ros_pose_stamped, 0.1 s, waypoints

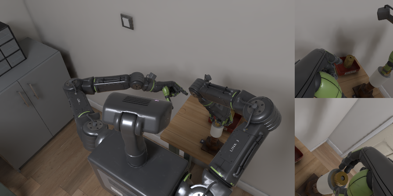R 462 -110 226, 0 0 -100, 24 -97 0, 36, tips 15 21 125, 24 72 125, 6 72 125, -10 40 65, -22 39 59. L 453 92 262, -10 -78 -61, -99 13 0, 70, tips 15 12 123, 15 -102 125, 6 -44 74, -10 -40 66, -22 -39 60. Base. Camera -241 -273 1146, 52 42 -74, 57 -82 -7
right_pose: {position: {x: 0.4625, y: -0.1096, z: 0.2258}, orientation: {x: 0.993, y: 0.118, z: 0.001, w: 0.001}}
right_gripper: {position: 0.0363}
right_thumb: {thumb_x: 0.0149, thumb_y: 0.0211, thumb_z: 0.1245}
right_index: {index_x: 0.0239, index_y: 0.0725, index_z: 0.1253}
right_middle: {middle_x: 0.0064, middle_y: 0.0723, middle_z: 0.1253}
right_ring: {ring_x: -0.0098, ring_y: 0.0405, ring_z: 0.0649}
right_little: {little_x: -0.0216, little_y: 0.0389, little_z: 0.0593}
left_pose: {position: {x: 0.4528, y: 0.0924, z: 0.2620}, orientation: {x: 0.592, y: -0.675, z: 0.292, w: 0.331}}
left_gripper: {position: 0.0703}
left_thumb: {thumb_x: 0.0152, thumb_y: 0.0124, thumb_z: 0.1229}
left_index: {index_x: 0.0153, index_y: -0.1021, index_z: 0.1249}
left_middle: {middle_x: 0.0061, middle_y: -0.0438, middle_z: 0.0738}
left_ring: {ring_x: -0.0096, ring_y: -0.0398, ring_z: 0.0662}
left_little: {little_x: -0.0217, little_y: -0.0391, little_z: 0.0596}
base: {forward: 0.0000, left: 0.0000, turn_left: 0.000}

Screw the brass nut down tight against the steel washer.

right_pose: {position: {x: 0.4619, y: -0.1097, z: 0.2268}, orientation: {x: 0.841, y: 0.540, z: -0.001, w: 0.001}}
right_gripper: {position: 0.0373}
right_thumb: {thumb_x: 0.0149, thumb_y: 0.0212, thumb_z: 0.1245}
right_index: {index_x: 0.0240, index_y: 0.0729, index_z: 0.1254}
right_middle: {middle_x: 0.0064, middle_y: 0.0730, middle_z: 0.1254}
right_ring: {ring_x: -0.0098, ring_y: 0.0400, ring_z: 0.0654}
right_little: {little_x: -0.0214, little_y: 0.0390, little_z: 0.0594}
left_pose: {position: {x: 0.4521, y: 0.0913, z: 0.2627}, orientation: {x: 0.592, y: -0.676, z: 0.290, w: 0.330}}
left_gripper: {position: 0.0708}
left_thumb: {thumb_x: 0.0161, thumb_y: 0.0109, thumb_z: 0.1232}
left_index: {index_x: 0.0150, index_y: -0.1055, index_z: 0.1236}
left_middle: {middle_x: 0.0061, middle_y: -0.0438, middle_z: 0.0739}
left_ring: {ring_x: -0.0097, ring_y: -0.0395, ring_z: 0.0658}
left_little: {little_x: -0.0216, little_y: -0.0393, little_z: 0.0596}
base: {forward: -0.0003, left: -0.0007, turn_left: 0.000}
